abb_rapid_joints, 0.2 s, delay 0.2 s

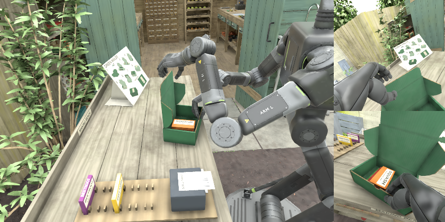R joints 22 30 -44 115 29 -64 51, 409 -34 919, -7 42 -90, 98 19 1, 0, tips 16 39 124, 21 52 125, 4 50 125, -13 47 121, -28 49 109. L joints 51 18 -33 113 28 -88 45, 526 46 1171, 26 -33 -91, -94 11 -31, 36, tips 15 -21 124, 21 -72 126, 4 -72 125, -13 -73 122, -27 -75 109. Torso joints 394. Base. Camera 264 904 1519, 28 -81 -51, -96 -29 -5
T_ROB_R: MoveAbsJ [22.4,29.9,-44.0,115.3,28.9,-64.0,51.1], vmax, fine, tool0;
T_ROB_R: g_MoveTo 0.0;
T_ROB_R: Set_thumb [15.7,39.2,123.8];
T_ROB_R: Set_index [21.1,51.6,125.4];
T_ROB_R: Set_middle [4.0,49.8,124.6];
T_ROB_R: Set_ring [-12.6,47.4,121.2];
T_ROB_R: Set_little [-27.9,48.7,108.7];
T_ROB_L: MoveAbsJ [51.5,17.9,-32.6,113.2,28.3,-87.7,44.7], vmax, fine, tool0;
T_ROB_L: g_MoveTo 35.9;
T_ROB_L: Set_thumb [15.4,-21.4,124.4];
T_ROB_L: Set_index [20.9,-72.2,125.6];
T_ROB_L: Set_middle [4.4,-72.5,125.2];
T_ROB_L: Set_ring [-12.6,-72.6,121.7];
T_ROB_L: Set_little [-27.4,-75.0,109.4];
Set_torso [393.9];
Set_base [0.0,0.0,0.0];

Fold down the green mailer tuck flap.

T_ROB_R: MoveAbsJ [22.1,29.8,-44.4,114.7,28.7,-63.8,50.9], vmax, fine, tool0;
T_ROB_R: Set_thumb [16.8,73.7,105.4];
T_ROB_R: Set_index [18.5,27.2,112.1];
T_ROB_R: Set_middle [4.5,42.9,121.0];
T_ROB_R: Set_ring [-12.0,45.1,120.1];
T_ROB_R: Set_little [-28.0,48.7,108.7];
T_ROB_L: MoveAbsJ [50.1,16.3,-35.1,112.4,18.4,-86.4,49.6], vmax, fine, tool0;
T_ROB_L: g_MoveTo 35.5;
T_ROB_L: Set_thumb [15.5,-21.1,124.3];
T_ROB_L: Set_index [21.3,-72.2,125.5];
T_ROB_L: Set_middle [3.6,-72.1,125.3];
T_ROB_L: Set_ring [-12.4,-73.2,121.5];
T_ROB_L: Set_little [-27.5,-75.1,109.4];
Set_base [0.0,-0.1,0.0];
